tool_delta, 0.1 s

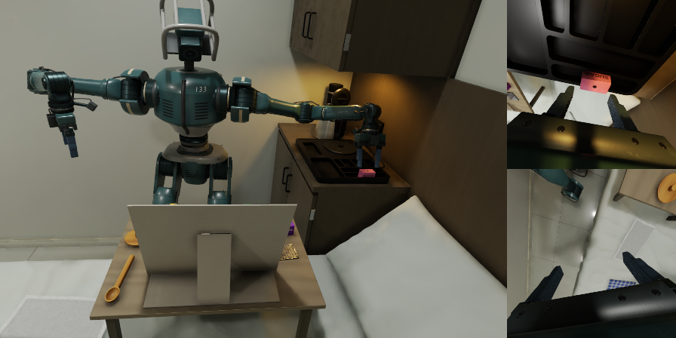R -573 437 946, 0 100 0, 60 0 -80, 110. L 493 510 1113, 4 92 -38, 99 0 10, 62. Base. Camera 1494, 3 45 89, 100 -7 0

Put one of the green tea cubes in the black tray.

R500500500500500500500 L487472497505504512500
